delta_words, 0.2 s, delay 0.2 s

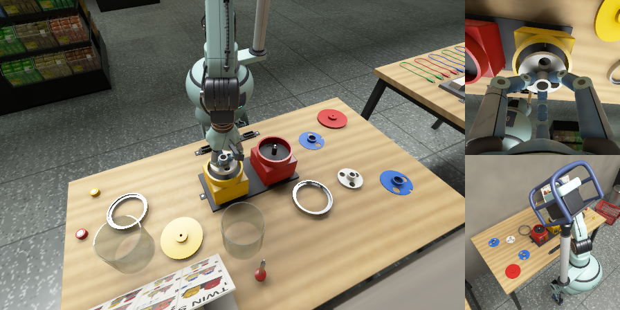R -46 541 454, -5 99 9, -100 -5 1, 22, tips 0 -19 145, 17 9 145, -17 9 145. Base. Camera 718, -2 76 65, 100 3 0

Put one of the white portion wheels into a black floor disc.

R down 13 tipright 1 close 15t500514494i484490490m518490490 B500500500
